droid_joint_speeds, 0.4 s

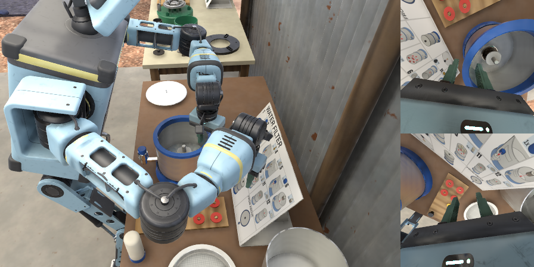R joints 99 46 -81 100 -98 91 3, 505 -244 224, -1 0 -100, 77 -64 -1, 40. L joints 103 5 -92 93 81 -88 146, 413 -58 203, -1 0 -100, -83 55 1, 39. Torso joints 447. Base. Camera 355 -800 962, 3 72 -69, 100 -6 -1

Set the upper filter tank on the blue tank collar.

[0.19, 0.30, 0.02, -0.14, 0.17, 0.09, -0.95, 0.63, 0.14, 0.48, 0.03, 0.44, 0.13, -0.04, -0.71, 0.64, 0.001, 0.000, 0.000, 0.000]
